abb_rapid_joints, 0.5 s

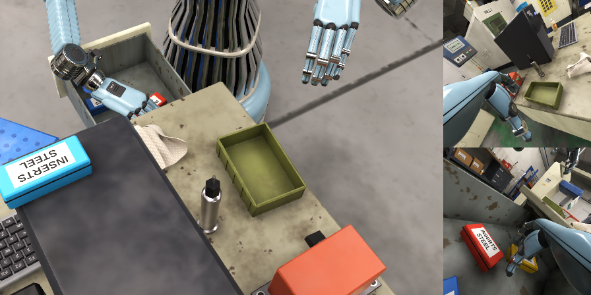R joints 37 43 -32 82 101 -55 -78, 529 -80 566, 6 12 -99, 12 98 13, 75, tips 16 43 128, 25 135 128, 6 135 127, -11 136 122, -27 138 106. L joints 39 65 19 133 60 -102 38, 525 288 928, 0 0 -100, -100 0 0, 108, tips 16 -23 126, 25 -155 127, 6 -155 127, -11 -156 122, -28 -156 103. Torso joints 206. Camera 1266 203 1614, -57 -5 -82, -21 97 8
T_ROB_R: MoveAbsJ [37.0,43.3,-31.6,82.2,100.9,-55.3,-77.9], vmax, fine, tool0;
T_ROB_R: g_MoveTo 75.1;
T_ROB_R: Set_thumb [16.2,43.2,127.6];
T_ROB_R: Set_index [24.9,134.9,127.6];
T_ROB_R: Set_middle [6.5,134.6,127.2];
T_ROB_R: Set_ring [-11.3,135.6,122.4];
T_ROB_R: Set_little [-27.3,138.2,106.1];
T_ROB_L: MoveAbsJ [38.8,65.3,18.6,132.7,60.3,-102.2,38.3], vmax, fine, tool0;
T_ROB_L: g_MoveTo 108.0;
T_ROB_L: Set_thumb [16.1,-22.9,126.4];
T_ROB_L: Set_index [24.9,-155.2,127.3];
T_ROB_L: Set_middle [6.5,-155.1,127.3];
T_ROB_L: Set_ring [-11.4,-155.9,122.4];
T_ROB_L: Set_little [-28.0,-155.7,103.1];
Set_torso [205.9];

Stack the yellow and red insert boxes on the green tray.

T_ROB_R: MoveAbsJ [44.2,39.9,-37.7,77.1,91.7,-53.4,-65.7], vmax, fine, tool0;
T_ROB_R: g_MoveTo 74.8;
T_ROB_R: Set_thumb [16.1,43.5,127.2];
T_ROB_R: Set_index [24.8,135.0,126.9];
T_ROB_R: Set_middle [6.5,134.8,127.2];
T_ROB_R: Set_ring [-11.4,135.4,122.5];
T_ROB_R: Set_little [-27.3,138.4,106.6];
T_ROB_L: MoveAbsJ [38.8,65.3,18.5,132.7,60.3,-102.2,38.3], vmax, fine, tool0;
